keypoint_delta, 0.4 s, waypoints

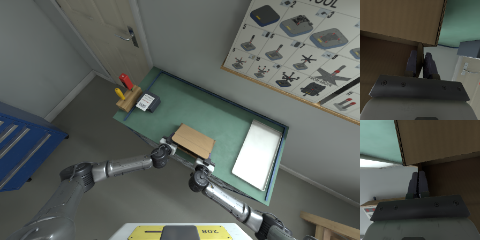R 154 745 79, 41 55 73, -86 -2 50, 2. L -32 744 182, 40 55 73, -89 3 46, 18. Base. Head 0 69. Camera 852, 0 93 36, 100 0 0

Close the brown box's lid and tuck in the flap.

R500500499496500504504500499 L481406436490530480489531479 B500500500
